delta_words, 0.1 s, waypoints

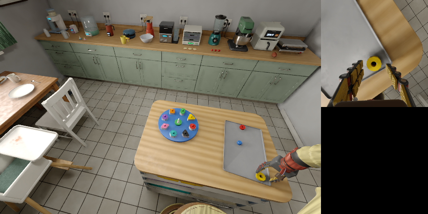R 621 851 217, 0 100 0, 66 0 -75, 62. Base. Camera 916, 0 75 66, 100 0 0

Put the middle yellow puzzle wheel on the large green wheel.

R left 1 down 13 B500501500
